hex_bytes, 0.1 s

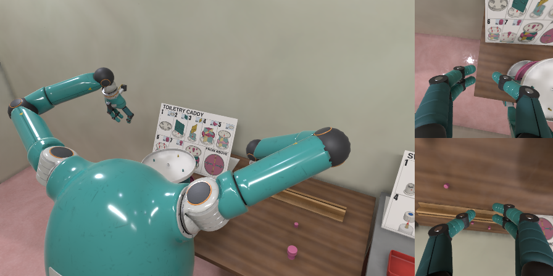R 178 822 898, 15 95 26, -94 5 35, 29, tips 0 -24 145, 12 23 146, -12 23 146. L -375 655 1169, 7 94 33, 90 8 -43, 29, tips 0 23 145, 12 -22 146, -12 -22 147. Base. Camera 1753, -2 55 84, 100 3 0

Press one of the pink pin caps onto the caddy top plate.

81B6CA8A38278577D3C46800800800800800800800800800800800800800800800C51800800800800800800800800800800800800
